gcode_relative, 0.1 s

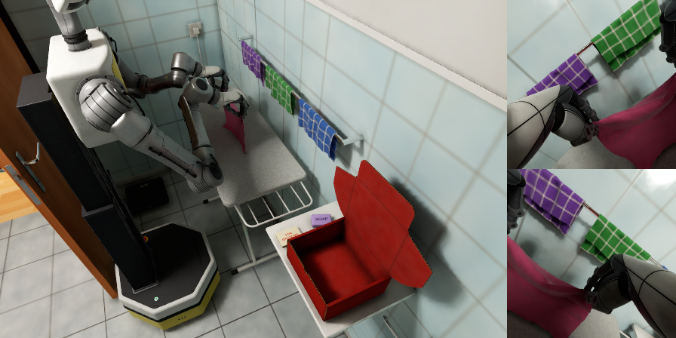R 532 12 210, 27 -1 -96, 96 0 27, 0, tips 19 51 131, 25 63 135, 6 63 133, -11 60 131. L 533 227 214, 27 0 -96, -96 0 -27, 0, tips 18 -47 132, 25 -62 135, 6 -60 134, -11 -56 131. Base. Camera 183 -1079 999, 24 67 -70, 92 -39 -6

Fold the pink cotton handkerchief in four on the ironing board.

T1 G91 G1 X7.9 Y-0.2 Z-5.1
T2 G91 G1 X7.3 Y0.1 Z-5.3 A0.1 B0.3 C0.0 S0.0
